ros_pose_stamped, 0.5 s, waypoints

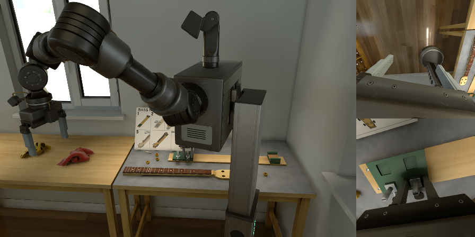R 297 -385 838, 0 0 -100, -95 -30 0, 38. L 418 476 1332, 0 0 -100, 0 -100 0, 110. Base. Camera -228 969 1692, 37 -85 -38, -92 -39 -2
right_pose: {position: {x: 0.2971, y: -0.3850, z: 0.8377}, orientation: {x: -0.805, y: 0.593, z: -0.001, w: 0.002}}
right_gripper: {position: 0.0380}
left_pose: {position: {x: 0.4177, y: 0.4758, z: 1.3322}, orientation: {x: 1.000, y: 0.000, z: 0.000, w: 0.000}}
left_gripper: {position: 0.1100}
base: {forward: 0.0000, left: 0.0000, turn_left: 0.000}

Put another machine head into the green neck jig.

right_pose: {position: {x: 0.2946, y: -0.3894, z: 0.8747}, orientation: {x: -0.799, y: 0.602, z: 0.000, w: 0.002}}
left_pose: {position: {x: 0.4176, y: 0.4760, z: 1.3323}, orientation: {x: 1.000, y: 0.000, z: 0.000, w: 0.000}}
base: {forward: -0.0002, left: 0.0000, turn_left: 0.000}
